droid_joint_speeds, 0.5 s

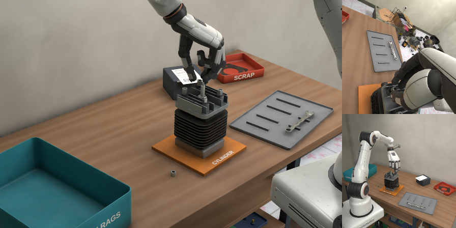R joints -30 27 85 -63 120 101, 549 166 218, -1 2 -100, -33 -94 -2, 13, tips 21 49 176, 34 84 178, 9 84 178, -14 58 90, -31 56 81. Torso joints 508. Base. Camera -661 964 904, 75 -44 -49, -49 -87 2

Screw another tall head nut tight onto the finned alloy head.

[-0.09, -0.67, 0.92, 0.05, -1.55, -0.63, 0.90, 0.000, 0.000, 0.000, 0.000, 0.000, 0.000, 0.000, 0.000, 0.000, 0.000, -0.002, 0.006, 0.001, 0.000, 0.005, 0.000, 0.000, 0.000, 0.000]
